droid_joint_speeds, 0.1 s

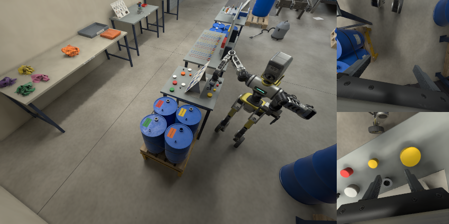R joints 65 124 -83 134 -89 71 -89, 184 -447 81, 0 0 -100, 99 17 0, 60. L joints 122 28 -88 69 -68 115 -133, 469 168 386, 0 0 -100, 0 100 0, 110. Torso joints 415. Base. Camera 1411 132 1257, -40 -44 -80, -75 67 1

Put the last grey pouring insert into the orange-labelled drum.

[-0.01, 0.28, -0.14, -0.34, 0.16, -0.12, -1.06, 0.46, 0.01, 0.01, 0.00, 0.02, 0.01, 0.00, 0.02, 0.00, 0.000, 0.000, 0.000, 0.00]
